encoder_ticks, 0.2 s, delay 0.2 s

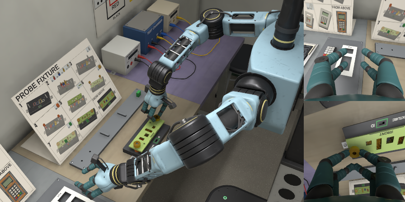R joints 82 -1 -101 79 76 -78 6, 443 81 67, 13 -3 -99, 22 98 0, 19, tips 18 -17 131, 19 18 131, -19 5 126, -19 -6 127. L joints -10 115 -41 119 150 30 53, 459 491 112, 80 15 -58, 18 -98 0, 32, tips 19 24 131, 19 -24 131, -19 -24 131, -19 24 131. Torso joints 710. Base. Camera -65 999 1080, 36 -65 -67, -87 -49 0
2977,2035,899,2945,2908,1155,2113,19,18,-17,131,19,18,131,-19,5,126,-19,-6,127,1933,3352,1584,3402,3759,2387,2656,32,19,24,131,19,-24,131,-19,-24,131,-19,24,131,710,0,0,2048

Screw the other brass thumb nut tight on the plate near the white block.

2941,2003,942,2880,2929,1049,2798,3,19,4,122,19,-12,116,-19,-10,118,-19,9,119,1934,3352,1584,3400,3758,2384,2658,32,19,25,131,19,-25,131,-19,-23,131,-19,24,131,709,0,0,2048
